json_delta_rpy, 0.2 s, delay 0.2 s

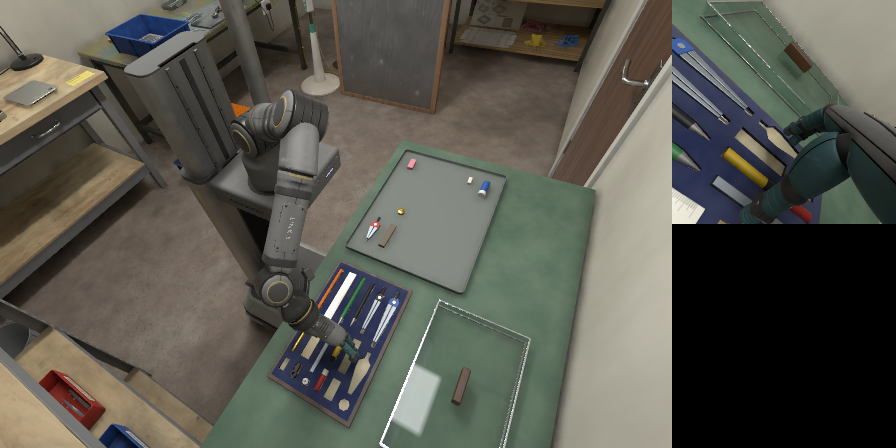R 438 -315 58, 0 0 -100, 100 -6 0, 81, tips 14 -9 104, 16 87 105, 3 83 106. Base. Camera 628 -493 799, -37 49 -79, 87 49 -11

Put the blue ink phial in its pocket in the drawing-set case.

{"arm": {"position": {"x": 0.7, "y": 7.1, "z": -0.3}, "thumb": {"thumb_x": 0.3, "thumb_y": 2.2, "thumb_z": 0.8}, "index": {"index_x": -0.4, "index_y": -4.2, "index_z": 1.2}, "middle": {"middle_x": 0.0, "middle_y": -3.8, "middle_z": 0.3}}}
